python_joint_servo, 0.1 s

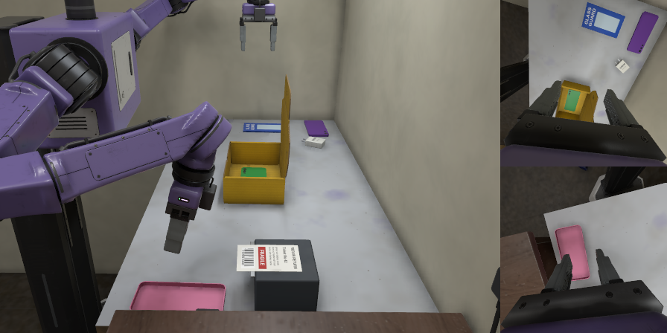R joints 132 112 43 137 -44 -137 91, 266 -372 117, -26 3 -96, 12 99 0, 45. L joints 129 61 71 102 -23 -128 -6, 471 302 336, 0 0 -100, 100 -1 0, 80. Torso joints 753. Base. Camera 347 -992 548, 7 90 -43, 100 -8 1
right.servo_j([2.298, 1.950, 0.752, 2.391, -0.760, -2.396, 1.590])
right.gripper.move(0.045)
left.servo_j([2.257, 1.070, 1.240, 1.775, -0.407, -2.231, -0.097])
left.gripper.move(0.080)
torso.move(0.753)
base.move(0.000, 0.000, 0.000)

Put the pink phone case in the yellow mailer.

right.servo_j([2.299, 1.946, 0.750, 2.388, -0.761, -2.393, 1.589])
right.gripper.move(0.042)
left.servo_j([2.256, 1.070, 1.240, 1.774, -0.406, -2.231, -0.098])
